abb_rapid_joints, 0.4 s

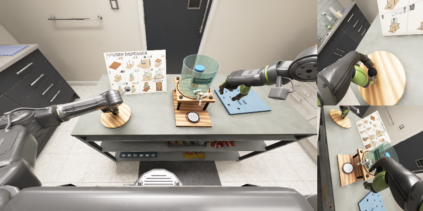R joints 85 83 -69 124 92 -66 -5, 412 -295 278, 13 -12 -99, 71 71 1, 22, tips 15 22 124, 15 72 126, 7 44 74, -10 40 66, -22 39 60. L joints 64 46 -85 103 36 -98 116, 488 282 49, -1 0 -100, -53 -85 0, 34, tips 15 -22 124, 24 -71 126, 6 -71 126, -10 -40 66, -21 -39 60. Torso joints 461. Base. Head 0 52. Camera 98 -1 603, 62 0 -78, 0 -100 0
T_ROB_R: MoveAbsJ [84.7,82.8,-68.6,124.1,91.8,-65.8,-5.5], vmax, fine, tool0;
T_ROB_R: g_MoveTo 21.6;
T_ROB_R: Set_thumb [15.2,21.6,124.4];
T_ROB_R: Set_index [15.1,72.4,125.6];
T_ROB_R: Set_middle [6.6,43.8,74.4];
T_ROB_R: Set_ring [-10.0,40.4,65.5];
T_ROB_R: Set_little [-21.7,38.7,59.8];
T_ROB_L: MoveAbsJ [63.9,46.5,-84.6,103.4,36.4,-97.8,115.8], vmax, fine, tool0;
T_ROB_L: g_MoveTo 33.7;
T_ROB_L: Set_thumb [14.8,-22.4,124.1];
T_ROB_L: Set_index [23.8,-70.9,125.5];
T_ROB_L: Set_middle [6.4,-71.4,125.8];
T_ROB_L: Set_ring [-9.9,-40.5,65.9];
T_ROB_L: Set_little [-21.5,-38.7,59.8];
Set_torso [460.8];
Set_base [0.0,0.0,0.0];
Set_head [0.0,51.5];

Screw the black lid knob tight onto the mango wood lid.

T_ROB_R: g_MoveTo 22.0;
T_ROB_R: Set_thumb [15.4,21.6,124.4];
T_ROB_R: Set_index [15.1,72.3,125.5];
T_ROB_R: Set_middle [6.6,43.9,74.6];
T_ROB_R: Set_ring [-10.1,40.3,65.1];
T_ROB_R: Set_little [-21.4,38.7,59.9];
T_ROB_L: MoveAbsJ [64.0,46.4,-84.5,103.0,36.4,-97.6,115.4], vmax, fine, tool0;
T_ROB_L: g_MoveTo 31.0;
T_ROB_L: Set_thumb [15.4,-24.7,123.7];
T_ROB_L: Set_index [23.8,-70.3,125.5];
T_ROB_L: Set_ring [-10.0,-41.2,65.0];
T_ROB_L: Set_little [-21.3,-38.7,59.8];
